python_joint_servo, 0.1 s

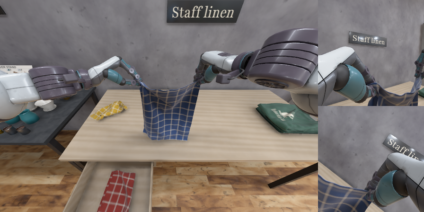R joints 102 66 -60 143 44 -75 65, 603 -166 1255, 48 10 -87, 85 19 49, 0, tips 21 53 153, 31 64 155, 5 55 151. L joints 126 74 -102 135 -147 15 -81, 603 91 1254, 22 -77 -60, -82 19 -54, 0, tips 19 -49 153, 30 -60 154, 11 -62 154. Torso joints 484. Base. Head 0 40. Camera 198 0 1458, 76 0 -64, 0 -100 0
right.servo_j([1.776, 1.158, -1.049, 2.498, 0.775, -1.306, 1.134])
right.gripper.move(0.000)
right.move_thumb(0.021, 0.053, 0.153)
right.move_index(0.031, 0.064, 0.155)
right.move_middle(0.005, 0.055, 0.151)
left.servo_j([2.205, 1.292, -1.781, 2.351, -2.569, 0.253, -1.422])
left.gripper.move(0.000)
left.move_thumb(0.019, -0.049, 0.153)
left.move_index(0.030, -0.060, 0.154)
left.move_middle(0.011, -0.062, 0.154)
torso.move(0.484)
base.move(0.000, 0.000, 0.000)
head.move(0.001, 0.701)

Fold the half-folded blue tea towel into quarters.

right.move_thumb(0.027, 0.090, 0.133)
right.move_index(0.027, 0.035, 0.141)
right.move_middle(0.007, 0.049, 0.148)
left.servo_j([2.314, 1.274, -1.845, 2.379, -2.491, 0.372, -1.540])
left.move_thumb(0.027, -0.089, 0.134)
left.move_index(0.028, -0.035, 0.141)
left.move_middle(0.007, -0.048, 0.148)
head.move(0.003, 0.700)
